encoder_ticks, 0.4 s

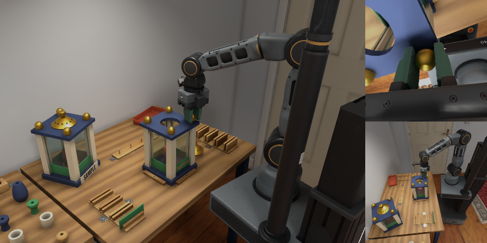R joints -25 -7 120 1 66 -153, 352 139 1004, 0 1 -100, -5 -100 -1, 24. Torso joints 414. Base. Camera -392 776 1516, 69 -55 -48, -61 -79 2
1763,1971,3417,2055,2800,313,24,414,0,0,2048

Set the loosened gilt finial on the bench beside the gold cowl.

1765,1961,3392,2054,2836,352,0,414,0,0,2048
